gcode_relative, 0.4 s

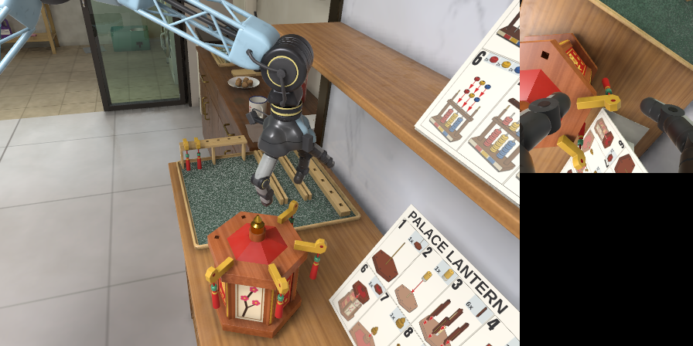R 695 -375 1040, 6 0 -100, 100 0 6, 77, tips 0 -52 176, 30 124 157, 0 49 178, -30 125 157. Base. Camera 174 -806 1533, 59 57 -57, 71 -70 3

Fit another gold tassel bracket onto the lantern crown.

G91 G1 X26.6 Y88.7 Z-6.6 A1.5 B0.1 C-20.7 S76.5
M100 (index) 0.0 0.8 -1.2
